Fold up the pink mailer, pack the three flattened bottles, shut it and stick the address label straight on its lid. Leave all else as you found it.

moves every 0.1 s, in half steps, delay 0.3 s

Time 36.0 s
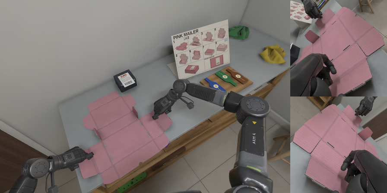C552 R503695363491599507413495451029t516517607i516577607m506544574r490540566l479539559e586637328 L405695304498599511417505444028t516483606i516423607m506456574r490460566l479461560e374644212

hold
hold
R487496490503498503500 L516496506503502501500t498497499
R483488486506498504500 L521488508505502502500
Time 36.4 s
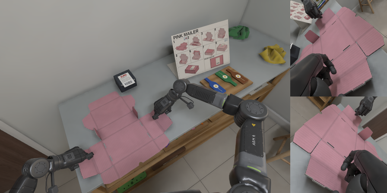C552 R503695363491599506413495451029t516517606i516577607m506544574r490540566l479539559e587642328 L405695304498599511417505444029t516483607i516423607m506456574r490460566l479461560e374644211

R477482482507498506500 L529482511508502503500
R474484481505498506500t499503499 L530482513510500502500
R471486480503500507500 L531484515508500499500
R471488480500500511500 L531488517510500493500e501498506
R469488479494500516500t500501499 L532490518511502486500t500498499
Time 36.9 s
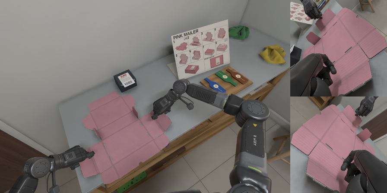C552 R501692362489599511413496451028t516518606i516577607m506544574r490540566l479539559e588641328 L407692305495599515417504445029t515484607i516423607m506456574r490460566l479461560e374642212

R469492479489500520500 L532492518514502483500
R467494480486500524500t500499500 L533494520514500478500
R469498479486500524500t500498501 L532498518514500478500t501502501
R469502479486500524500t500497501 L532502518514500478500
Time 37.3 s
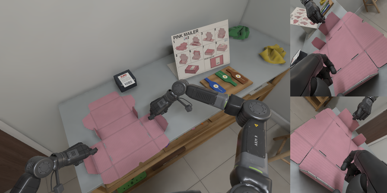C552 R496689359483598511413490451026t515519606i516577607m506544574r490540566l479539559e588642327 L412689308499598520417510445026t515481606i516423607m506456574r490460566l479461560e374642212

R470504481488500523500t500496501 L531506517514500478500t501503501
R472508482488498523500t501496501 L529510516514500478500t501504501
R475512483487498521500t501495501 L525512513514500478500t501505501
R477514484489500520500 L523514512513500481500t501505501
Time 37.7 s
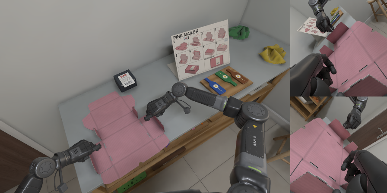C552 R490687355469595503416474453026t515520606i516577607m506544574r490540566l479539559e588645327 L419687312512595529419526447025t515480606i516423607m506456574r490460566l479461560e374646213

R481508487490502517500t500494502i499502502 L520506511511500484500t500505502i499498502
R491488489494508507500t499494503i499503504 L513490505507500490500t500506504i499496504
R494470492496516495500t500499501i500499500 L507474501t499506504e499492503
R490458487496526486500t500506499i501495498m500500499r500500499 L501458502t499504504e498476505
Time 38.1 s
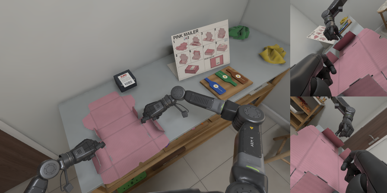C552 R483689352455589495421457455031t516515607i516578607m506544574r490540566l479539559e588651327 L425689316525589538425543450030t516484607i516423607m506456574r490460566l479461560e375654212

R479458477494532483500t501513496i502490495m500500497r500500497l500501498 L496450506498500501500t500496498i501503497
R467468464494536481500t501517496i502487495l500500497 L490450517494500505500t501488495i502509496
R458480455494536481500t500499499i499503500m500500501r500500501l500500501 L484458529489500509500t500497499i502512497
R451486449494536481500l500500502e472442517 L482466539485498511500i501510499
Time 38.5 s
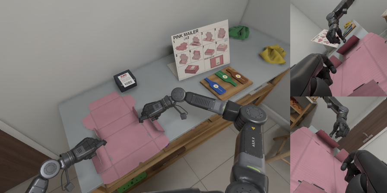C552 R482685350456590496416458465032t516513609i516577608m506544574r490540566l479539559e589648326 L426685316528587540426546451038t516491611i515419611m506456574r490460566l479461560e375653213

R450490448494534481500r500500502l500500502e454436520 L480476539483498512500i500505500
R449492444494536481500 L480482539483500512500t500499499i500500499
R452494442494538481500 L479488540483500512500t500490496i501506497m500500498r500500498l500500498
R461498441495540485500 L480494539483498512500t500496496i500502500m500500501r500500499l500501500
